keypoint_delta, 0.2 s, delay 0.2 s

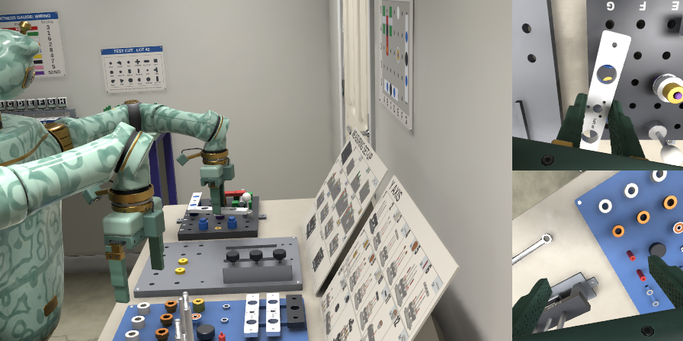R -211 432 946, -1 100 0, 30 0 95, 110. L -128 532 1573, 0 100 -1, 25 1 97, 25. Base. Camera 599, -2 27 96, 100 6 0

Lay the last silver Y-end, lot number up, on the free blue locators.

R500500500 L493514514489500479511501526
